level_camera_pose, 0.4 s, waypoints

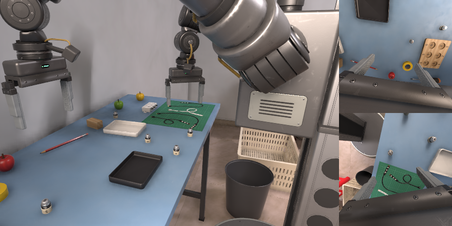R 56 249 801, 0 100 0, -97 0 -24, 110. L -274 178 475, 0 100 0, -42 0 -91, 110. Base. Camera 370, 0 35 94, 100 0 0
R514562450500600500403500476110 L432544369500600500458500409110 B500500500

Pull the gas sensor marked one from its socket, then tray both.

R520572446500600500400500500110 B501500500
